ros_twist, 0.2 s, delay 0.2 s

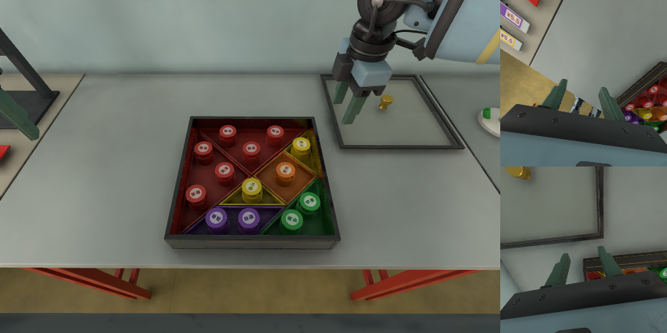R 599 -195 82, 0 0 -100, -99 -11 0, 52. L 429 342 177, 0 -1 -100, 42 -91 1, 60. Base. Head 0 55. Camera 211 0 420, 58 0 -82, 0 -100 0

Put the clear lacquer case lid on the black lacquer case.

right_twist: {linear: {x: 0.122, y: -0.201, z: -0.017}, angular: {x: 0.02, y: -0.03, z: -0.19}}
right_gripper: {position: 0.052}
left_twist: {linear: {x: 0.000, y: 0.000, z: 0.000}, angular: {x: 0.00, y: 0.00, z: 0.00}}
left_gripper: {position: 0.060}
cmd_vel: {linear: {x: 0.000, y: 0.000}, angular: {z: 0.00}}
head: {pan: 0.00, tilt: 0.00}
